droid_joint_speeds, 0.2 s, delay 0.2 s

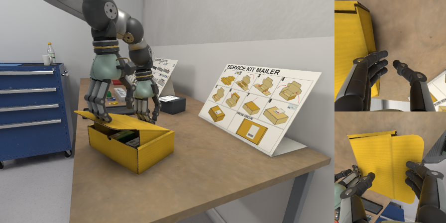R joints 114 6 -128 101 -52 11 2, 524 -27 160, 11 0 -99, -99 -1 -11, 71, tips 0 -45 145, 23 43 147, 0 44 146, -23 43 146. L joints 91 -8 -138 41 -44 32 -29, 704 12 74, 10 -12 -99, 99 -7 11, 10, tips 0 15 145, 23 -14 146, 0 -13 147, -23 -13 147. Torso joints 786. Base. Camera 235 -429 310, 75 59 -31, 62 -78 3

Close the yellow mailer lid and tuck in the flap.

[-0.42, 0.01, 0.07, 0.18, -0.17, -0.96, 0.15, 0.43, 0.000, 0.000, 0.000, 0.000, 0.000, 0.000, 0.000, 0.000, 0.000, 0.000, -0.001, 0.005, -0.03, -0.02, -0.02, -0.04, 0.01, 0.01, 0.00, 0.92, 0.000, 0.000, 0.000, 0.000, 0.000, 0.000, 0.000, 0.000, 0.000, 0.000, 0.000, 0.000, 0.009, 0.000, 0.000, 0.00]
